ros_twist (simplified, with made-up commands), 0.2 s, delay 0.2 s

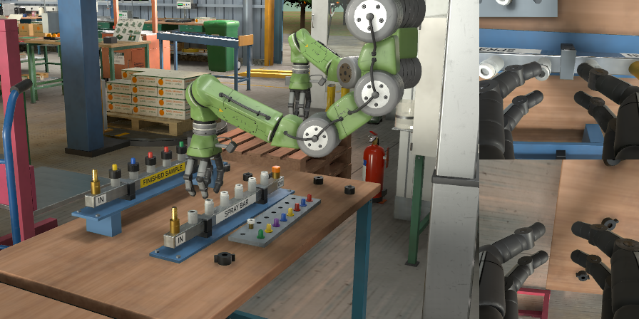R 433 -496 204, 0 0 -100, 0 100 0, 28, tips 18 -22 147, 18 21 147, -18 21 147, -18 -21 147. L 494 197 130, 1 1 -100, 15 99 1, 38, tips 18 27 147, 18 -27 147, -18 -27 146, -18 27 147. Base. Camera -148 1669 633, 34 -91 -26, -94 -35 0

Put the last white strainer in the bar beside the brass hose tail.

right_twist: {linear: {x: -0.002, y: 0.001, z: 0.001}, angular: {x: 0.00, y: 0.00, z: 0.00}}
right_gripper: {position: 0.028}
right_thumb: {thumb_x: 0.000, thumb_y: 0.000, thumb_z: 0.000}
right_index: {index_x: 0.000, index_y: 0.000, index_z: 0.000}
right_middle: {middle_x: 0.000, middle_y: 0.000, middle_z: 0.000}
right_ring: {ring_x: 0.000, ring_y: 0.000, ring_z: 0.000}
left_twist: {linear: {x: -0.143, y: -0.101, z: -0.151}, angular: {x: -0.01, y: -0.02, z: 0.02}}
left_gripper: {position: 0.038}
left_thumb: {thumb_x: 0.000, thumb_y: 0.000, thumb_z: 0.000}
left_index: {index_x: 0.000, index_y: 0.000, index_z: 0.000}
left_middle: {middle_x: 0.000, middle_y: 0.000, middle_z: 0.000}
left_ring: {ring_x: 0.000, ring_y: 0.000, ring_z: 0.000}
cmd_vel: {linear: {x: 0.000, y: 0.000}, angular: {z: 0.00}}
